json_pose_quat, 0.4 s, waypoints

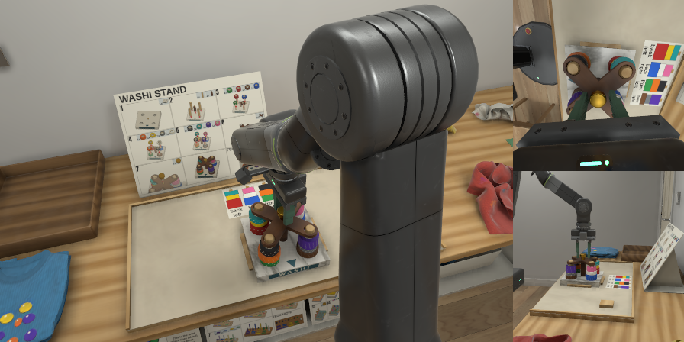R 504 8 136, 0 0 -100, 99 16 0, 38. Base. Camera 19 176 741, 72 -16 -68, -25 -97 -3
{"arm": {"position": [0.504, 0.008, 0.136], "rotation": [0.002, 0.649, 0.761, -0.001], "gripper": 0.038}, "base": [0.000, 0.000, 0.000]}

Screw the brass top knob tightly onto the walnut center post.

{"arm": {"rotation": [0.002, 0.235, 0.972, 0.000]}}
